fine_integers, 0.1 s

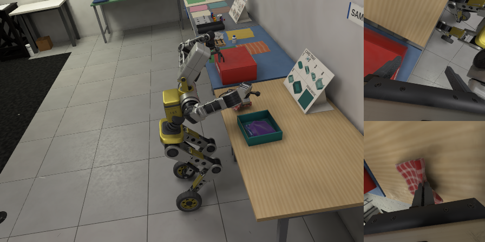R 411 -23 855, -1 44 -90, 2 -90 -44, 3. L 269 307 1041, 0 0 -100, -97 -23 0, 110. Base. Camera 10 -1656 2006, -2 80 -59, 98 -9 -15
41104,-2300,85514,-26823,-339,57,293,26881,30712,104148,24579,-19495,-11,11000,0,0,0

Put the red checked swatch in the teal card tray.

41071,-2260,88542,-27470,-338,104,0,26875,30706,104121,24578,-19488,-2,11000,5,-4,0
